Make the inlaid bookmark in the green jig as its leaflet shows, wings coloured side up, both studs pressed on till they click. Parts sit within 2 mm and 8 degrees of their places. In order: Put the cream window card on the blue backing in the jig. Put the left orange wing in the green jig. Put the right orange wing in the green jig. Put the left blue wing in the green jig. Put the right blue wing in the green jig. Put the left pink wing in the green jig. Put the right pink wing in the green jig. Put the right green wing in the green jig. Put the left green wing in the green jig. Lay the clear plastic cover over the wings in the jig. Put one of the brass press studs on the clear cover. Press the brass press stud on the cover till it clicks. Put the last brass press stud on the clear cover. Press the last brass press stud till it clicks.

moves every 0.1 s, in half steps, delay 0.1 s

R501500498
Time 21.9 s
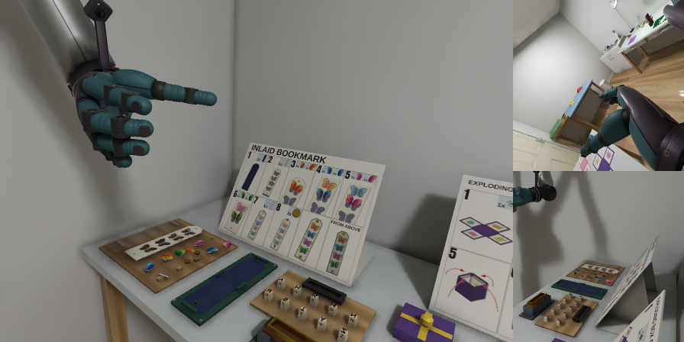C516 R481503323595509470469509405096t515488623i521606624m504606625r487607622l472604602e410419347

B501496500
B504485500
B508469501
B511456501
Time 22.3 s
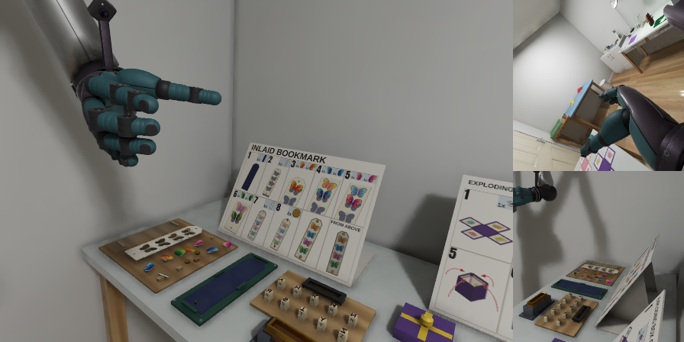C516 R486503323595508470469509405096t515488623i521606624m504606625r487607622l472604602e417420346

B513447501
B514443500
B514445501
B512452501
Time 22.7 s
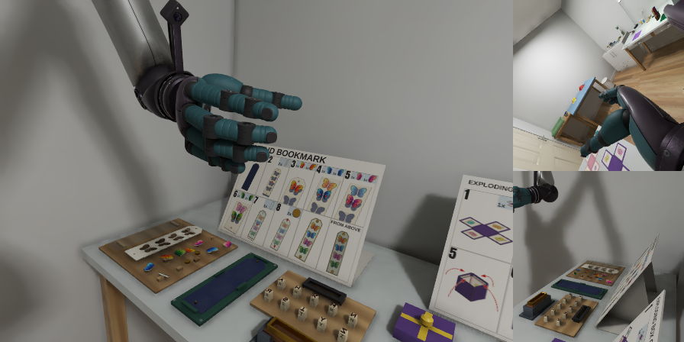C516 R508503322595509470469509405096t515488623i521606624m504606625r487607622l472604602e434420346

B510463501
B506477500
hold
hold
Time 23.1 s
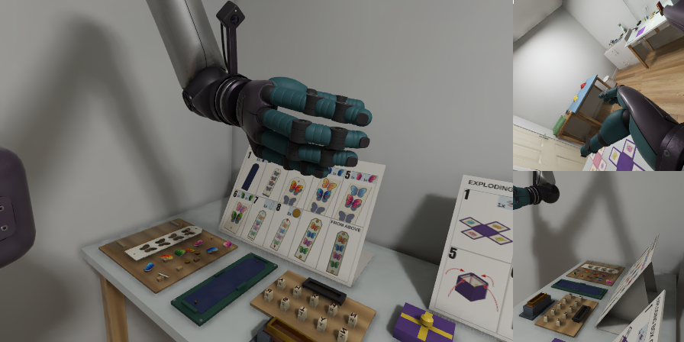C516 R523503322595509470469509405096t515488623i521606624m504606625r487607622l472604602e451420345

R492496498
hold
hold
hold
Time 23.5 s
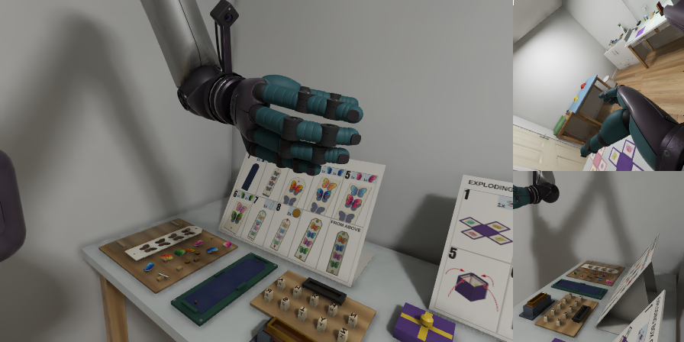C516 R521503322595508470469509405096t515488623i521606624m504606625r487607622l472604602e451419345

hold
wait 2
R498504499502500501500
R498512501506498500500
R496524507513496500500e493506510
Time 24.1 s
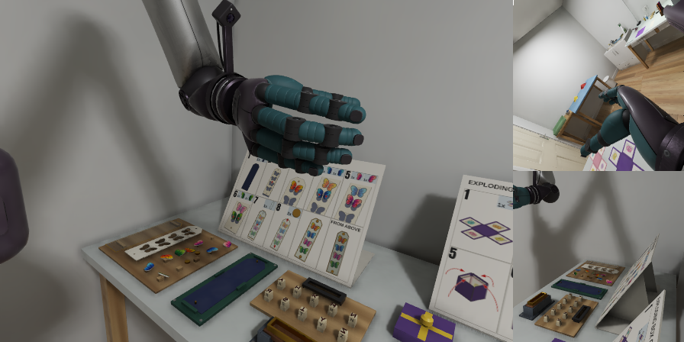C516 R522503322595509470469509405096t515488623i521606624m504606625r487607622l472604602e451420345

R491538514521496500500e485508514
R487554521529494501500e479512521
R484568526537494501500e476516524
R479580533544494499500e471518527
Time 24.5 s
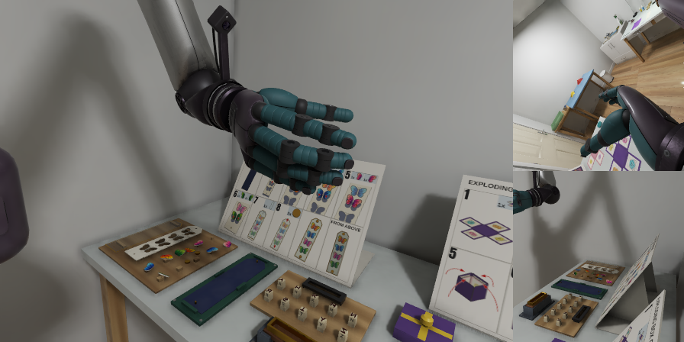C516 R520510324596512474472520406096t515488623i521606624m504606625r487607622l472604602e448421348

R471592539552496499500e464520529
R464602550560496502500e457524531
R455610557566498502500e450524533
R448614566572500503500e446528534
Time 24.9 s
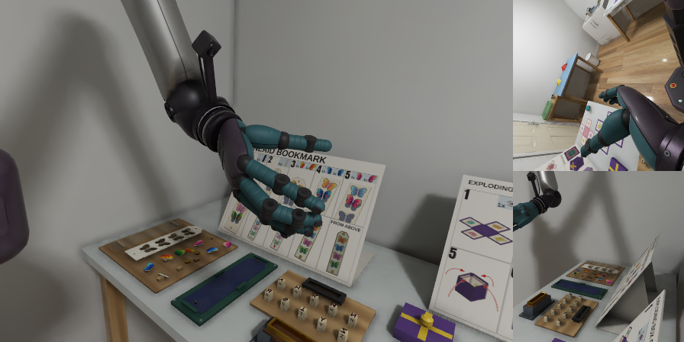C516 R517522330596517479474542413096t515488623i521606624m504606625r487607622l472604602e444424352

R440618574578504505500e439530534
R433618582583506509500e432532531
R426616592586510512500e426534530
R417612600588512514500e423536527
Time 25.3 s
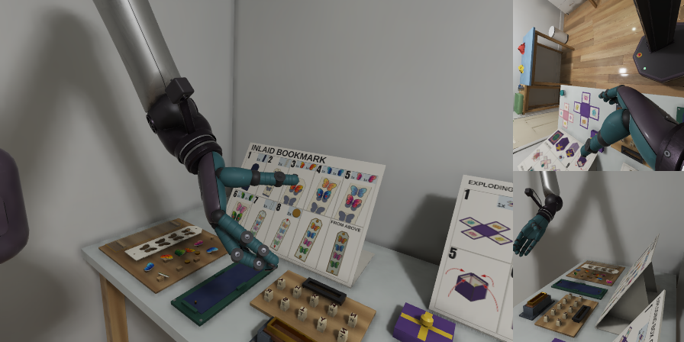C516 R508541342596525487473573437096t515488623i521606624m504606625r487607622l472604602e435429358

R410604608591514517500e418538523
R404596615592516520500
R398584619592516526500
R393570622591516530500
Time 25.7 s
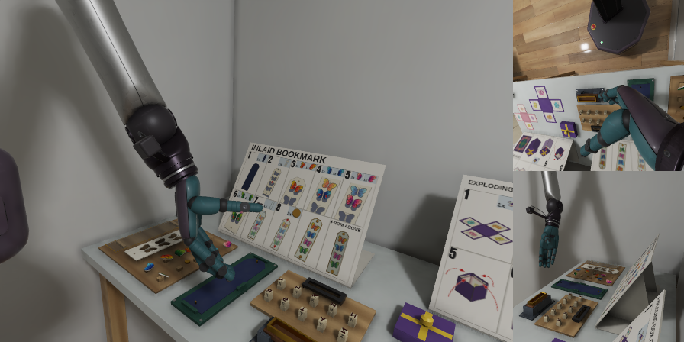C516 R494559359593537495463591481096t515488623i521606624m504606625r487607622l472604602e421436362

R390554625589516536500
R387538624586514539500e409544497
R385522622583512542500e408544493
R383508615578508545500e407546488
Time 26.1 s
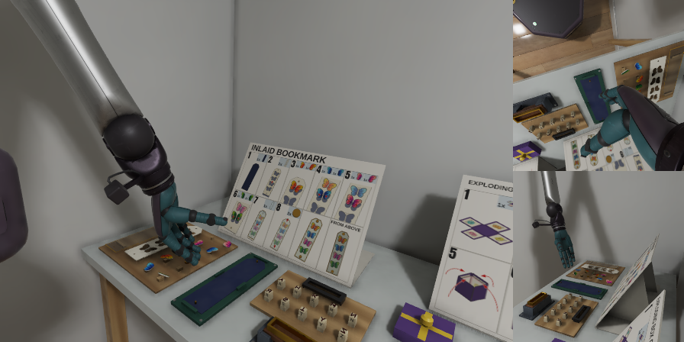C516 R477570380585551508449581529096t515488623i521606624m504606625r487607622l472604602e407442363

R384494607572504545500e415544484
R385482596568500546500e420542482
R390472586561498546500e427540480
R394466574554496544500e432536477
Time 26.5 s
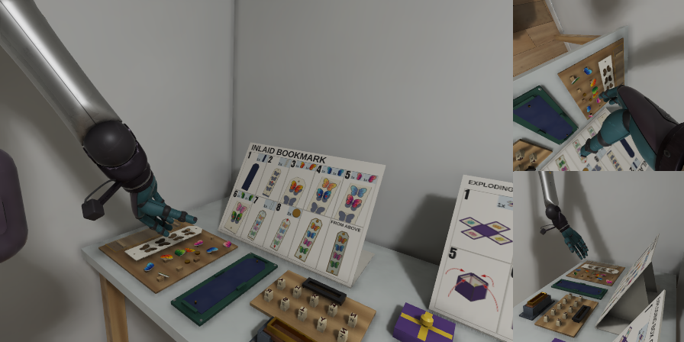C516 R458571398572563528435548558096t515488623i521606624m504606625r487607622l472604602e393449360

R402462562548492542500e440534477
R409462550541490538500e448530480
R421464539534490533500e454528480
R432466529527490527500e462522482
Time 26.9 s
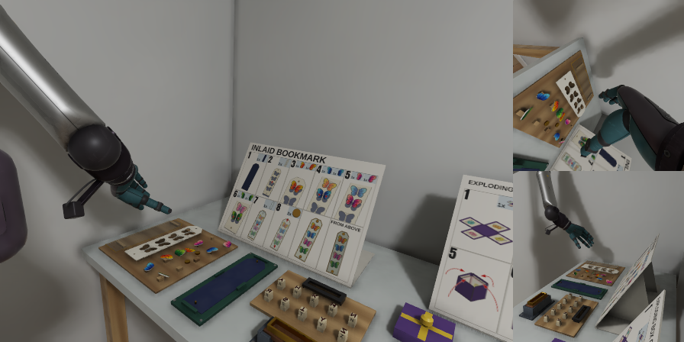C516 R439565411554568550425511565096t515488623i521606624m504606625r487607622l472604602e382455356

R445472521523492522500e469518484
R460478513516494517500e478514489
R475486505
R489492501505498506500
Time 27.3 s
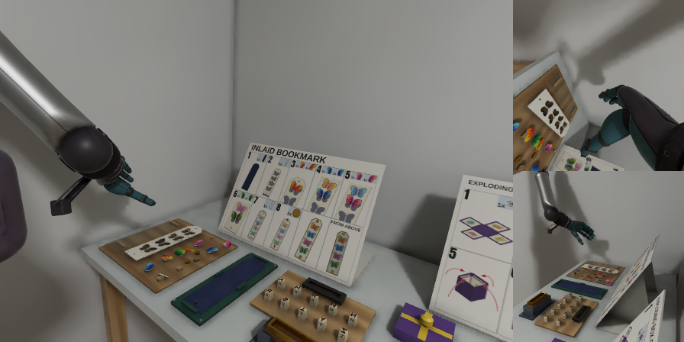C516 R430561415544567559422496563096t515488623i521606624m504606625r487607622l472604602e378457354

hold
R501498498
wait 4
R501498496
hold
R502496494
hold
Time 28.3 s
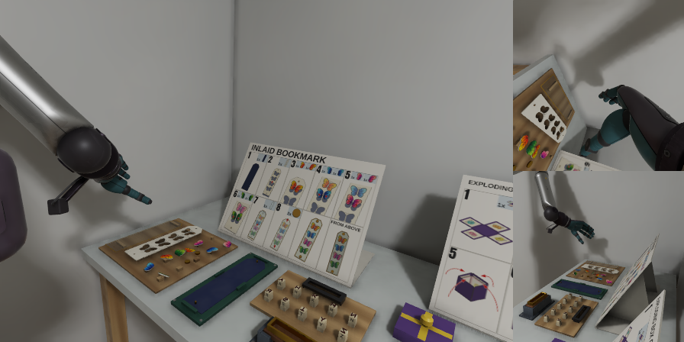C516 R429560416542567561422493562096t515488623i521606624m504606625r487607622l472604602e377457354

R503498497
hold
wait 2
Rm500497500
Ri498500500m500480498r500487501l500497502
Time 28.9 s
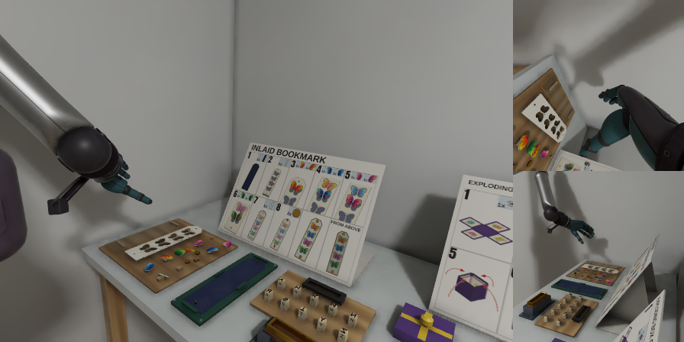C516 R429560416542567561422493562096t515488623i521606624m504606625r487607622l472604602e377457354

Ri496500500m500453483r500460494l502476507
Ri495500500m502445459r502439468l506444494
Rm502461454r503450451l507439465
Ri498500500m502485468r502477453l504463454
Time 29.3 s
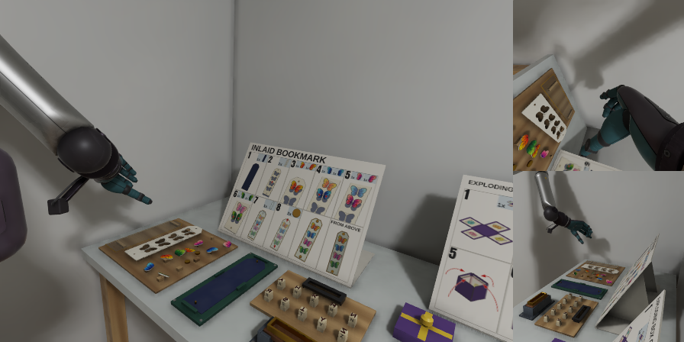C516 R429560416542567561422493562073t515488623i516605624m506547588r489544592l477548596e377457354

Rr501496475l501491465
R501498498m500500496r500500491l500501488
Rt500502501i500498501l501501495
R502500501498500501500t500512501i500489501r500500499
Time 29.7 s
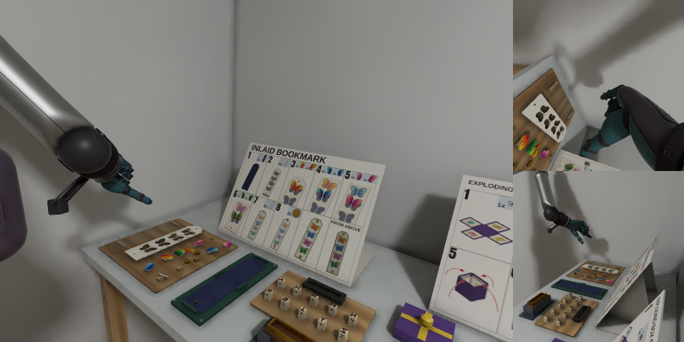C516 R429560416542567561422493562072t515488623i515605624m506544575r490540567l478538562e377457354

R504506501494500506500i500489501
R508514507486500512500t500513501i500487501
R513524512476500518500i500487500
R517530520468500524500t500506499i500487500
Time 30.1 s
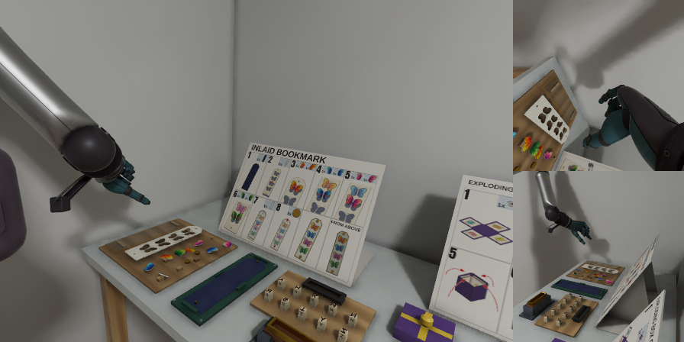C516 R429563417538573557422493562048t515503625i516588626m506544574r490540566l479539560e381456356

R521534521462500528500t500509500
R522536524460500529500t500510500
R524538524460498529500t500505500i500493500l500500499e589498544
R524538524460498529500t500497499i500499500l500500499
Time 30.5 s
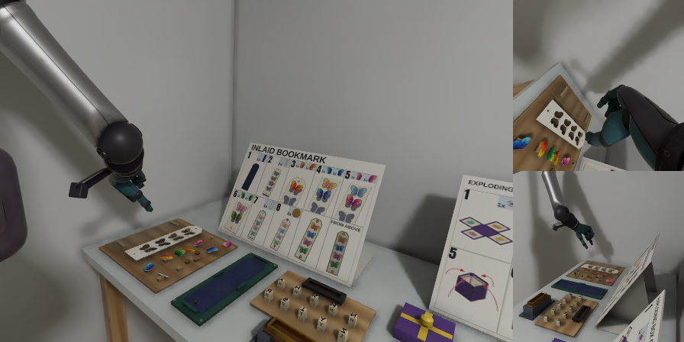C516 R432569420526588540423494563034t515512625i516579625m506544574r490540566l479539560e395453363

R524540524460500529500t500502500l500501500
R524540524460500529500t501513498i501489498m500500498r500500499l500500499
R522542524459500531500t500501500i500501500m500499500
R524542524457500531500t499500500i499503500m500500501r500500501l500500501
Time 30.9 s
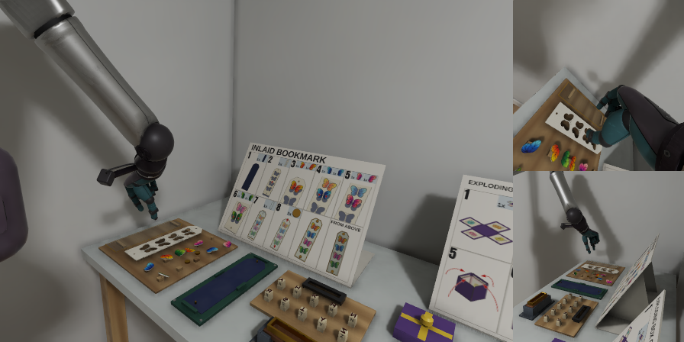C516 R434577424510598519424496564024t516519624i516572625m506544573r490540565l478539559e408457369

R524542524457500531500m500500501r500500501l500500501
R522544524460500529500t500499500
R523544522460500529500
R521546519463500526500
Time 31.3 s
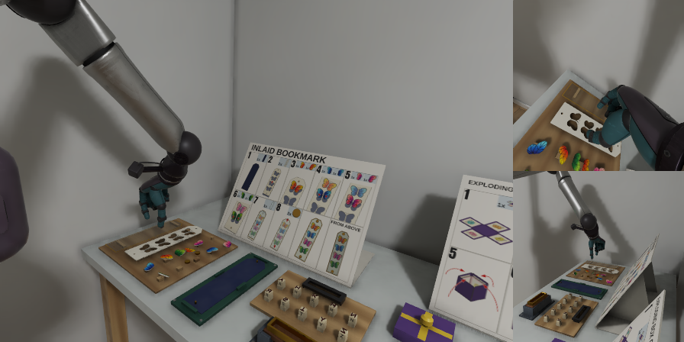C516 R437584427494600496424498565032t515514624i515579625m506544574r490540566l478539560e420468375

R518546516468500522500
R514546510478500516500
R507544504
R504536499494500505500
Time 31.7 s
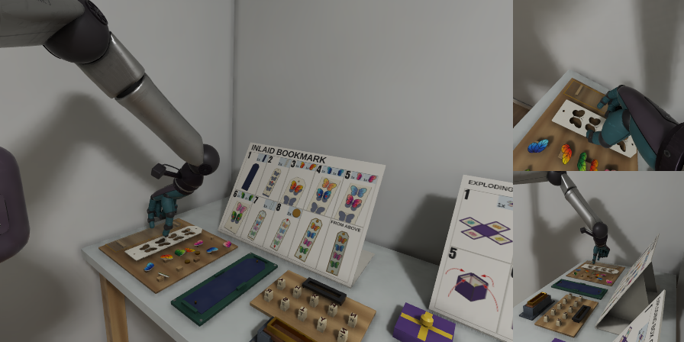C516 R439591429484597482424500565032t515514624i515579625m506544574r490540566l478539560e428481376

R501526498
R501516498
hold
hold
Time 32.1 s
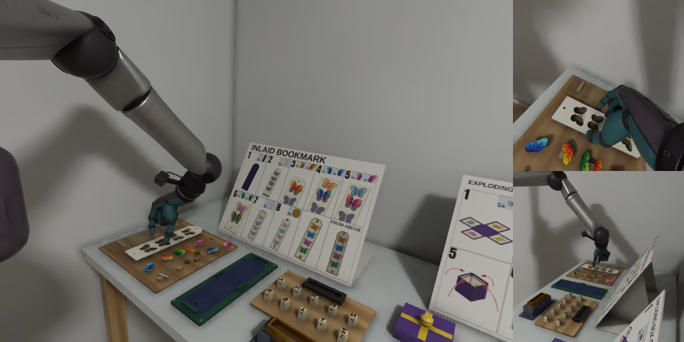C516 R439595429483597480424500565032t515514624i515579625m506544574r490540566l478539560e430484377

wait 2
R503506497
R504514499
R504518499
R502516499
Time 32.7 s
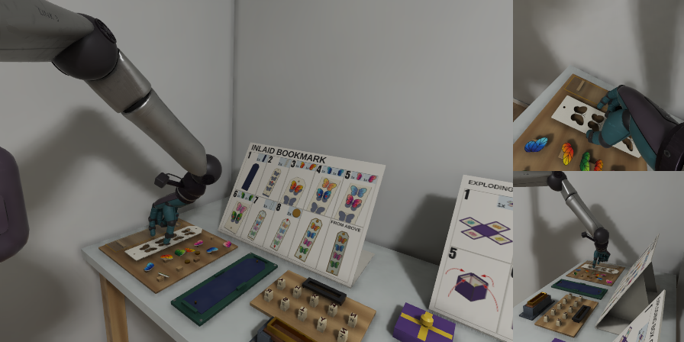C516 R439596429483597481424500565032t515514624i515579625m506544574r490540566l478539560e430485377

R501510498
hold
hold
Rt500506500i500495500
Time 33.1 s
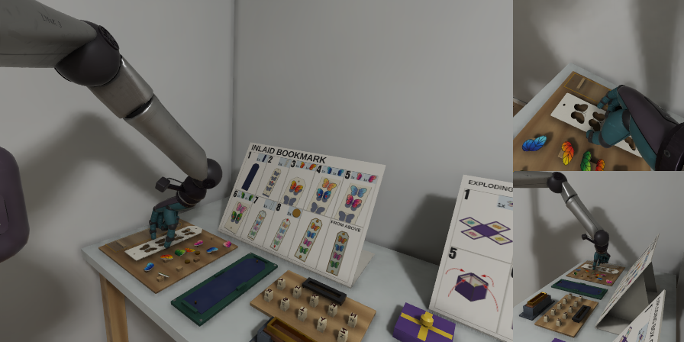C516 R439598429483597481424500565032t515514624i515579625m506544574r490540566l478539560e431487376

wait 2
Rt499504500i500495500
Rt499504500
Rt499501500i500499500
Rt500505499i501495499m500500499r500500498l501500499
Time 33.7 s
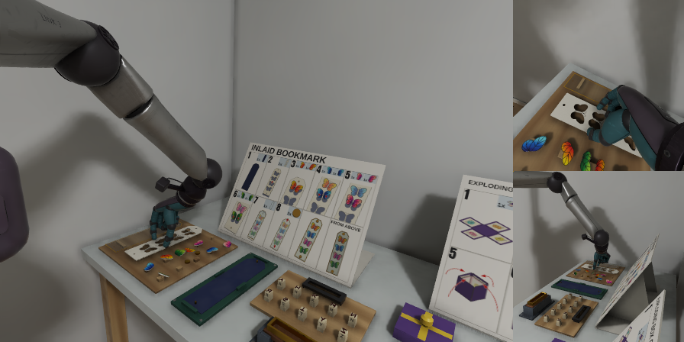C516 R439598429483597481424500565026t515518625i515575625m506544574r490540566l478539559e431487376

Rt500509499i501492499m500500497r500500497l501500497
Rr500500497
R501496496m500500497r500500497l501500497
R501490496m500500497r500500497
R501484498m500500497r500500497l501501498
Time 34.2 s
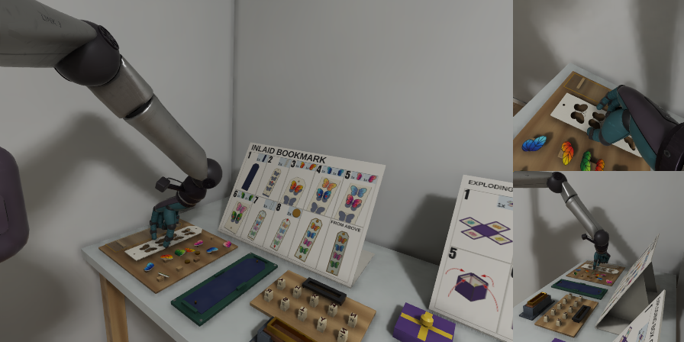C516 R439598429483597481424500565025t515519625i515575625m506544570r490540562l479539556e431487376

R501478498t500505499i501494499m500500497r500500497l500500498
R501474498t500503499i500496499m500500497r500501498l500501498
R501474498
R501480498m501500500l500501500
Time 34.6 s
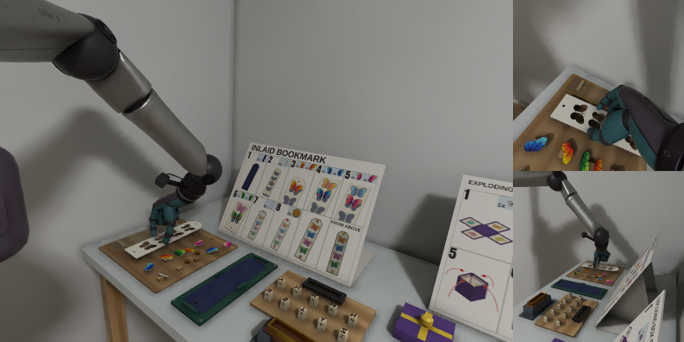C516 R439595429483597481424500565026t515518624i515575625m506544567r490540559l479540554e430485377

Rt500505499i501495499m500500501
Rt500506499r500501500
Rt500507499i501494499m500501499
Rt500508499i500493499m500501498r499501499l500500499
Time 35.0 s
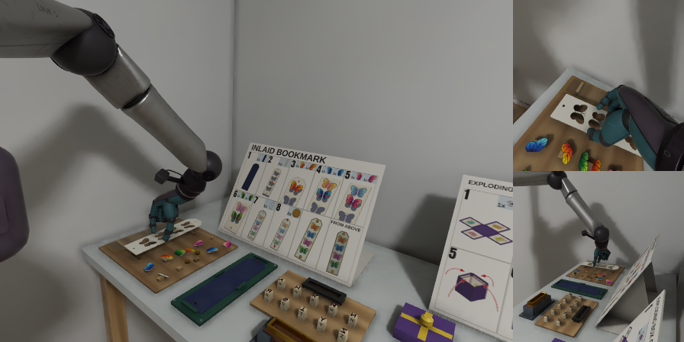C516 R439593429483597481424500565026t515518624i515575625m506544567r490541559l479541554e429483377

Rt500509499i500492499m500501498r499501498l500501498
R504498495m500500498
R512498489m500500498r500501498l500501498
R526498477r500501498
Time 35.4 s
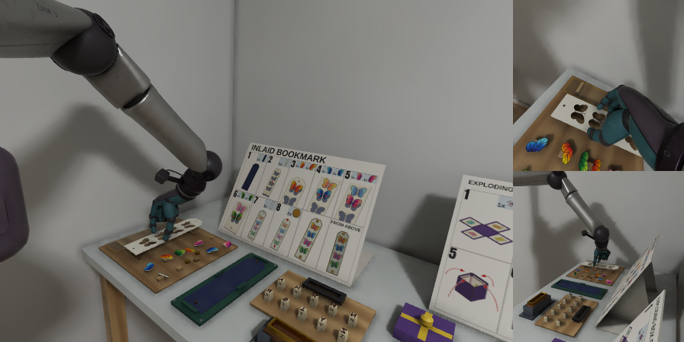C516 R439593429483597481424500565026t515519624i515575625m506545564r490542558l478542552e429483377

R548498458499500502500
R571498438
R589500423
R600500412499500502500
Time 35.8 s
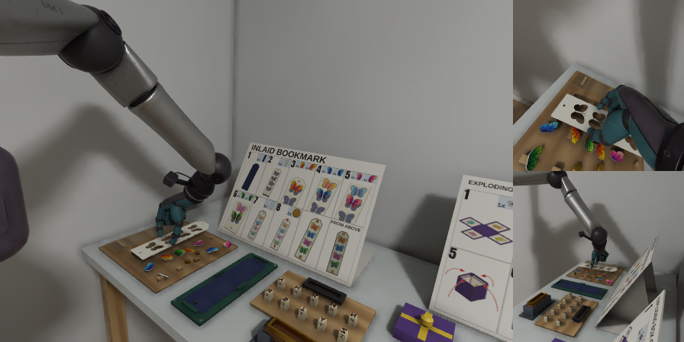C516 R447593423483597480424500565026t515519624i515576625m506545563r490543556l478542551e432482377

R603500408e554504496
R607500405e561506493
R607498405498500501500e561510492
R607498405e572512489
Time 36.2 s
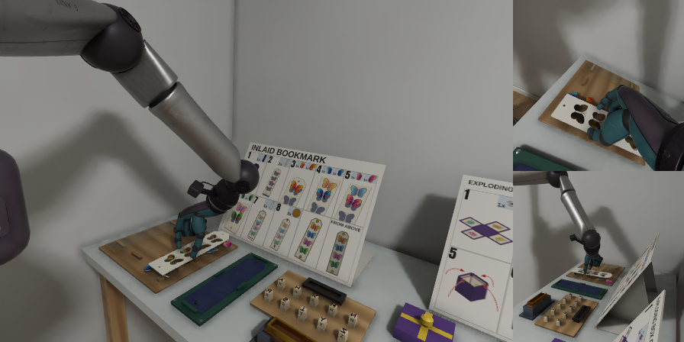C516 R465593407482596480424499565026t515519624i515576625m506545563r490543556l478542551e443481376

R604502406497498503500
R598504413
R581508427
R561514445
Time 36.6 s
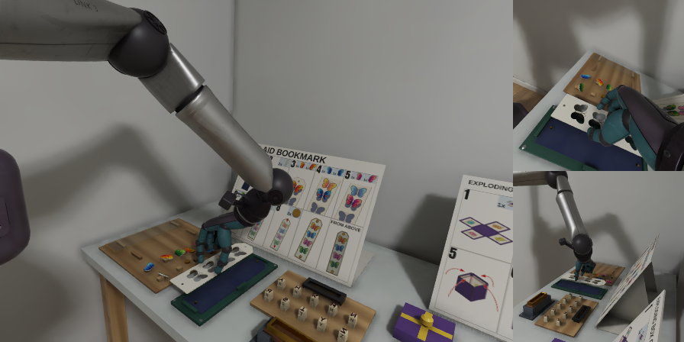C516 R481594393481596479424499564026t515519624i515576625m506545563r490543556l478542551e455483373

R535516467
R518516482
hold
hold
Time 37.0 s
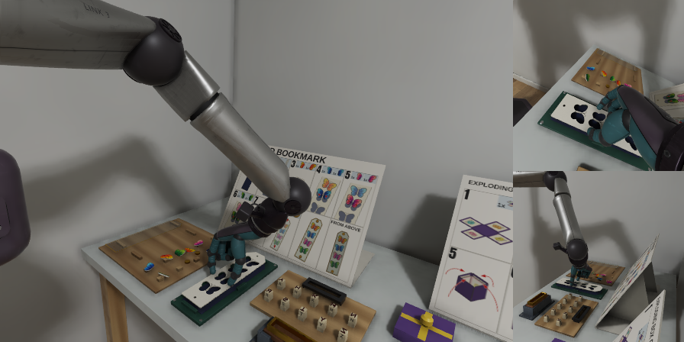C516 R486596389481596479423499564026t515519624i515576625m506545563r490543556l478542551e459486372

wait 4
R498498499
hold
hold
R498504499
R499508498498498501500
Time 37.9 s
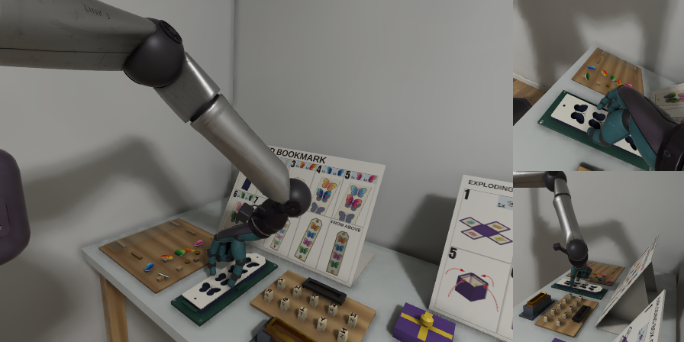C516 R486597389481596479423499564026t515519624i515576625m506545563r490543556l478542551e459486372

R499510498
R501510498
R501510498
R501510498
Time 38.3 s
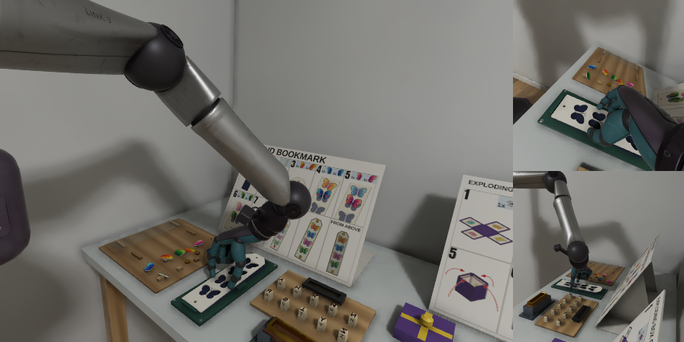C516 R485598389480595478423499564026t515519624i515575625m506545563r490543556l478542551e459488372

hold
R499510496
R499510496
hold
hold
